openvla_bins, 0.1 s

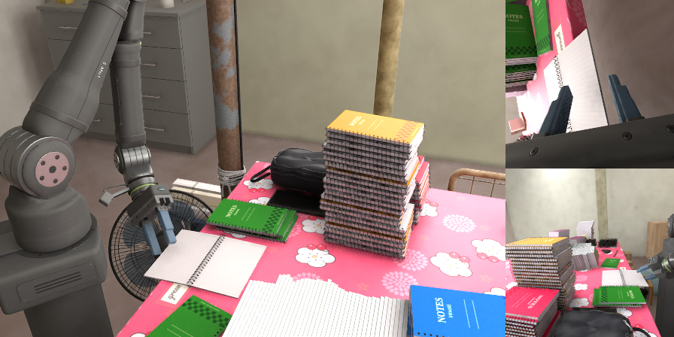R -195 165 1078, 39 85 -35, -63 52 57, 50. Camera 679, -4 -87 -48

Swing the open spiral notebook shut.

133 131 127 128 129 128 117
